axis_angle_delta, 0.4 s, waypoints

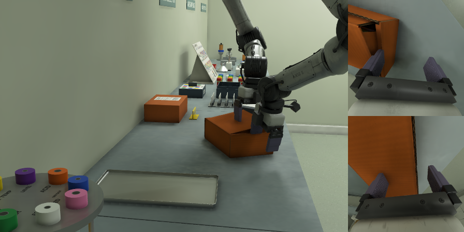R -12 30 102, 4 0 -100, -100 3 -4, 94. L 34 194 74, -1 -27 -96, 2 96 -27, 94. Base. Camera 683 1263 432, -31 -92 -23, -95 32 0

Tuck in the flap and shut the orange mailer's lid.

right position: -4.3 0.0 -1.0; rotation: 0.04 1.00 0.07 1.9; gripper: 9.4
left position: 0.0 0.1 -0.9; rotation: 0.98 0.06 0.19 2.6
base: 0.0 0.0 0.0
